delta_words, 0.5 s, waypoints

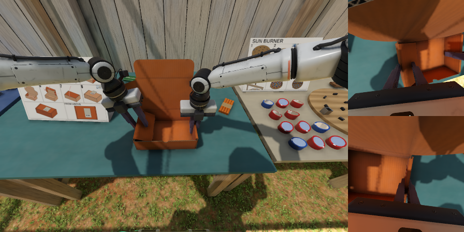R 89 478 345, 0 100 1, 100 -1 2, 9. L -144 432 342, 24 97 1, 97 -24 2, 39. Base. Head 0 48. Camera 507, 0 74 67, 100 0 0

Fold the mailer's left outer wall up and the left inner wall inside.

R left 1 down 3 tipnear 1 close 9 L right 5 down 18 away 2 tipnear 1 tipleft 11 close 1 B500500500 E499499
